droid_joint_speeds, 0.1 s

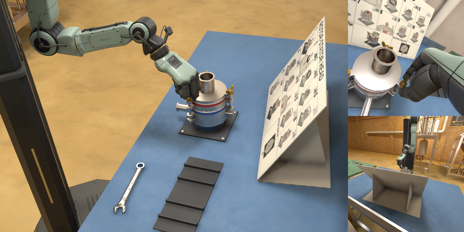R joints 33 -13 117 -12 -68 28, 421 -242 169, 9 4 -100, 52 -85 1, 10, tips 17 36 149, 21 76 150, 8 52 89, -13 48 80. Torso joints 840. Base. Camera 56 -1491 1110, 19 76 -62, 95 -31 -9

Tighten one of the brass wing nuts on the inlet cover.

[0.01, 0.01, -0.01, -0.01, -0.02, 0.09, 1.00, 0.000, 0.000, 0.000, 0.000, 0.000, 0.000, 0.000, 0.000, 0.000, 0.000, 0.000, 0.000, 0.000, 0.000, 0.000, 0.00]
